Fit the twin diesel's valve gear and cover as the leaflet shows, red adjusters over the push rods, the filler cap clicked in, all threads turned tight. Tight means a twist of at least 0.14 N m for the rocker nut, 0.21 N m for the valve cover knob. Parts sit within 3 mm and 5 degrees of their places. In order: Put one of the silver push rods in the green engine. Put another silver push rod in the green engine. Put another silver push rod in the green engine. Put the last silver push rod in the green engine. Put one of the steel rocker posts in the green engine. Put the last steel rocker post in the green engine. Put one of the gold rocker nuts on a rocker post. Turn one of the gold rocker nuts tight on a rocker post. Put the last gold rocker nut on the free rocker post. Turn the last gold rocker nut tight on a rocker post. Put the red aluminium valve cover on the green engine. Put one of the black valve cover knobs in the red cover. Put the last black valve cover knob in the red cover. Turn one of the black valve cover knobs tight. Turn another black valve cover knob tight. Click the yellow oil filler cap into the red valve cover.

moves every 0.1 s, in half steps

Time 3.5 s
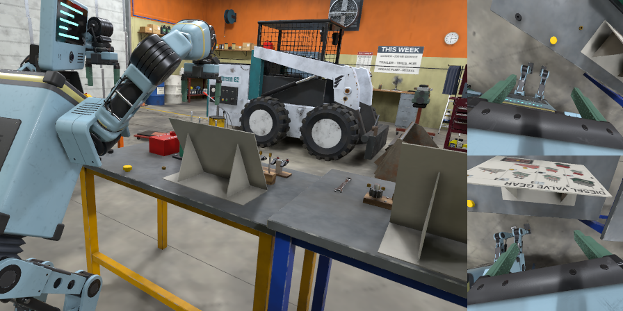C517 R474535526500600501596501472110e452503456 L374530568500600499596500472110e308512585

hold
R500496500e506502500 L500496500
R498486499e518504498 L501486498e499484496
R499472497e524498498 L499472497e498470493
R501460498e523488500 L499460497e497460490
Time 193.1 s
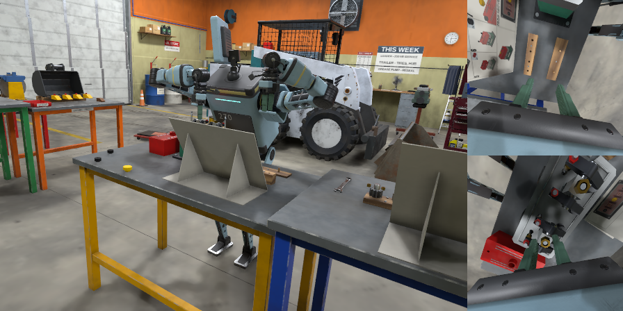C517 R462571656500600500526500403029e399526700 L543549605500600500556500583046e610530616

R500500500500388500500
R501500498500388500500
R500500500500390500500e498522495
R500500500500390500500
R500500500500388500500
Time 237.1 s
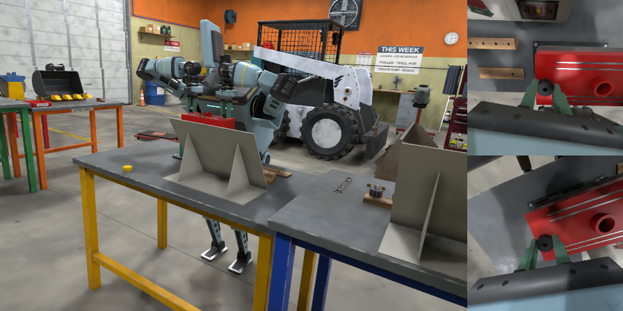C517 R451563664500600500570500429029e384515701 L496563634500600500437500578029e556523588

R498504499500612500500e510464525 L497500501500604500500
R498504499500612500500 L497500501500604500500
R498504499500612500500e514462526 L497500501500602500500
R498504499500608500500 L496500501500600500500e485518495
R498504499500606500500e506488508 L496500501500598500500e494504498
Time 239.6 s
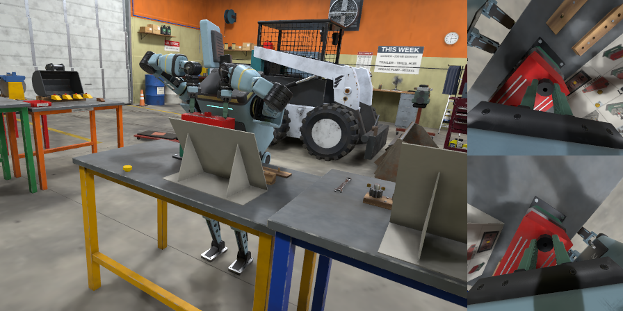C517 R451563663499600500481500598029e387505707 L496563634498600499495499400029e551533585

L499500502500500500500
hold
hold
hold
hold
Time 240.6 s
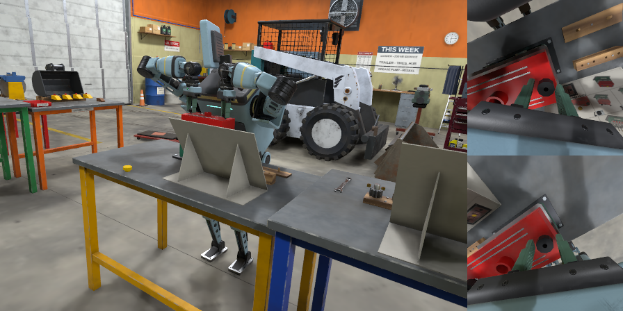C517 R451564663499600500433500575042e385511703 L496563634499600499548500412042e555525587

R502498501500394500500 L500498500502394501500
R500500500500396500500 L500500500500396500500
R500500500502396501500 L500500500500396500500
R500500500502394501500e495532477 L502500501502396501500e515468518
R503500499500394500500 L500500500501394503500
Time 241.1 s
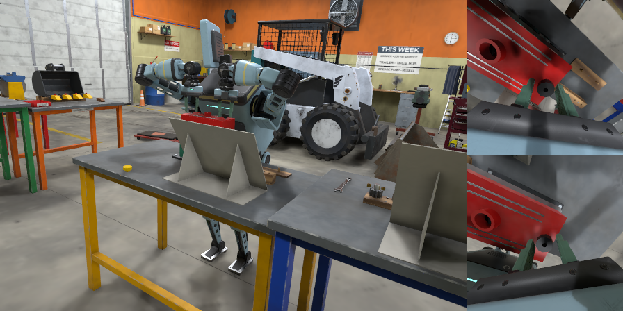C517 R451563663500600500401500485042e382522696 L496563634499600500600501491042e559518590

R502500501500394500500 L500500500499392502500e515468518
R500500500500394500500 L500500500500394500500
R500500500500396500500 L500498500500396500500e508486507
R500502500499396502500 L500498500502396501500e502498501
R501502498499398502500 L500500500502398501500e498508495
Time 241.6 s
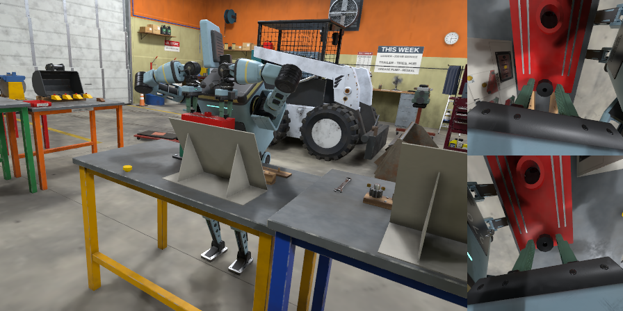C517 R451563664500600499458499409042e382532690 L496563634500600500562500578042e561513593

R500500500502398501500e507528479 L500502500499398502500
R500500500502398501500e503508492 L500502500499398502500e502500501
R500500500499398502500e500498500 L500498500500398500500e496508494
R500500500499398502500e500502500 L500500500502398501500e497506497
R500500500500398500500e501504498 L500500500500398500500e501494503
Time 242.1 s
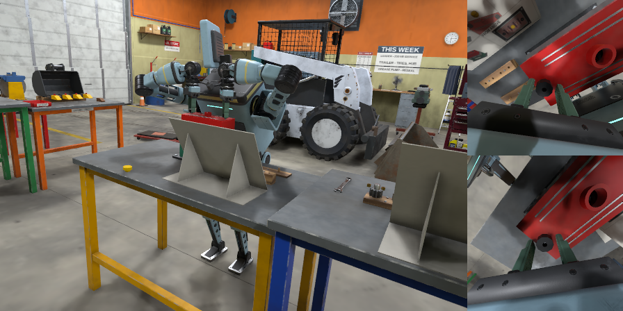C517 R451563663500600500550500413042e383535688 L496563634500600500472500596042e561513593

R500500500500398500500e499498502 L500500500500398500500e504496501
R500500500500398500500e500500500 L500500500499398502500e501502498
R500500500500398500500e499498502 L500500500499398502500
R500500500500398500500e500500500 L500500500502398501500e501502498
R499500502500398500500e499498502 L500500500502398501500e501506496
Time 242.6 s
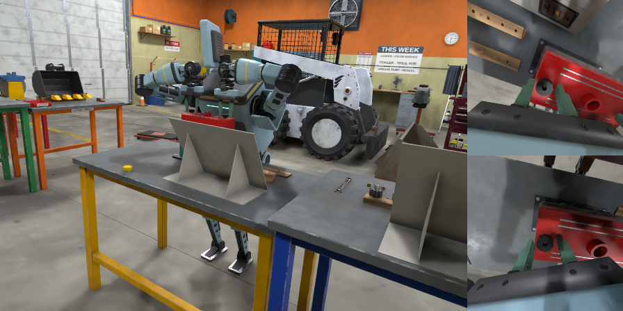C517 R451563664500600500600500490042e383535688 L496563634500600500405500532042e561512593

R500500500500398500500e499498502 L501500498499398502500e499506497
R500500500500398500500e499498502 L500500500499396502500
R500500500500398500500 L499500502500398500500
R500500500500428500500 L500500500500428500500
R500500500500468500500 L500500500500470500500
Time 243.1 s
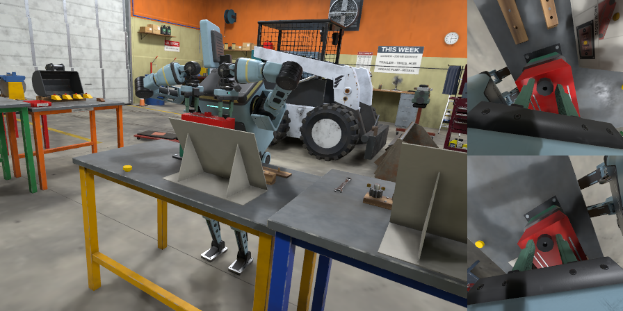C517 R451563664500600500576500565042e383538686 L496563634500600500411500454042e562510595

L500500500500494500500
L500500500
R500500500500502500460 L500500500500500500460
R501500498500500500460 L500500500500500500460
R501500498500500500466 L500500500500500500460
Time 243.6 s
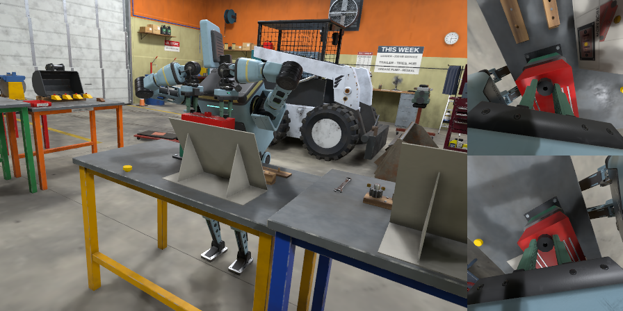C517 R451563664500600500575500566031e383538686 L496563634500600500411500454031e562510595

hold
R501500498500502500500e498490506 L500500500501502503500
R501500498500532500500e493470519 L500500500500532500500e495520485
R501500498500576500500 L500500500500576500500
R500502500500602500500e497456527 L498500499500600500500
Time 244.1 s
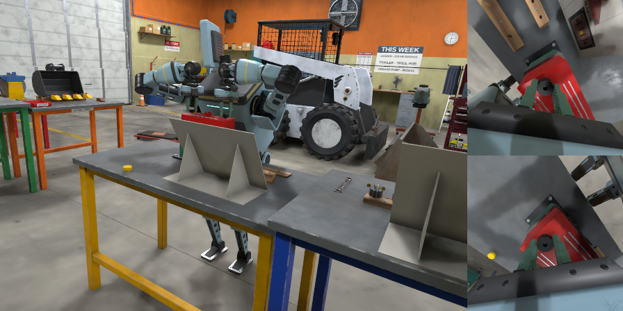C517 R451563664500600500594500534031e383534689 L496563634500600500401500488030e561513593

R500502500500608500500 L498500499500608500500
R500502500500608500500 L498500499500608500500
R499502497500608500500e500462523 L498500499501608498500e482530485
R498502499500608500500 L496500499499608497500
R498502499500608500500e504462525 L496500499498608499500
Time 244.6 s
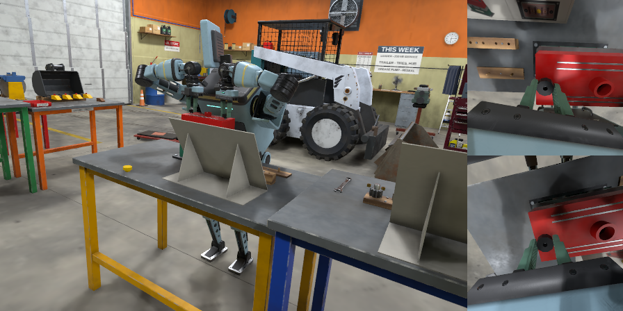C517 R451563664500600500579500439031e382523695 L496563634500600500437500578030e557522588

R498502499500608500500 L496500501498608499500
R498502499500608500500e508460524 L496500501498608499500
R498502499500608500500 L496500501498608499500
R498502499500608500500 L495500502498608499500
R498502499500606500500e513462524 L495500502498608499500e475530493
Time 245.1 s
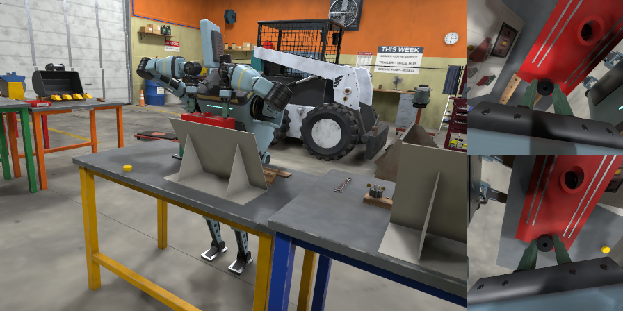C517 R451563663500600500491500400031e384513702 L497563634500600499532500595030e551532585

R498502499500604500500 L495500502500604500500
R498502499500602500500e510478514 L494500504500604500500
R498502499499602502500e501496503 L494500504500604500500e476526496
R498502499499602502500e496508494 L494500504500602500500e495504496
R498502499500602500500 L496500505502604501500e499498502
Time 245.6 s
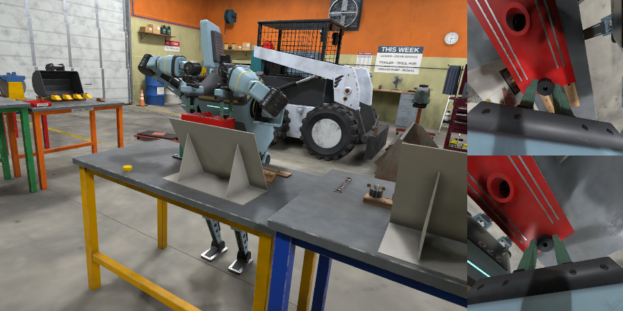C517 R451563663500600500413500450031e386509705 L496563633500600499596501529030e546538584

R498502499500602500500e500500500 L496500505502604501500e502496501
R498502499499604502500e498502499 L496500505500604500500e496500499
R498502499500604500500e498502499 L498500506501604498500e497500501
R498502499500602500500e500498500 L498500506501604498500e497498501
R498502499499602502500e498500499 L498500506501602498500e496500499
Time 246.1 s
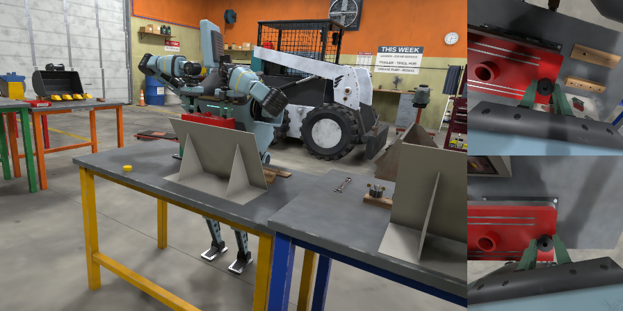C517 R451563663500600500410500543031e386508705 L496563634499600499578501438030e547538583

R498502499499602502500e497506497 L498500506501602498500e496498499
R498502499499602502500e501500498 L501500504499604497500e494500500
R498502499499602502500e502496501 L501500504499604497500e496496499
R498502499499596502500 L501500504499596497500e492504499
R498502499499560502500 L501500504500560500500
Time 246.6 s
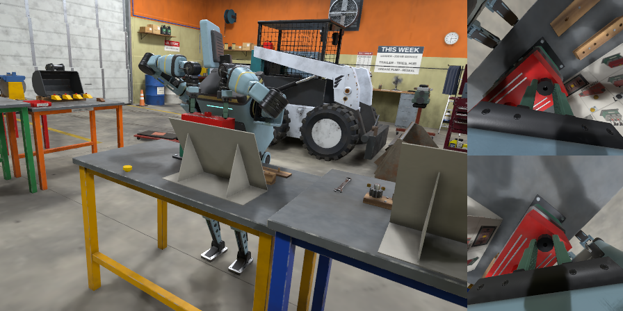C517 R451563663500600500477500597031e386507706 L496563634499600500500500400030e546539583

R498502499499522502500 L501500503500524500500
hold
hold
R498502499500500500511 L501500503500500500512
hold
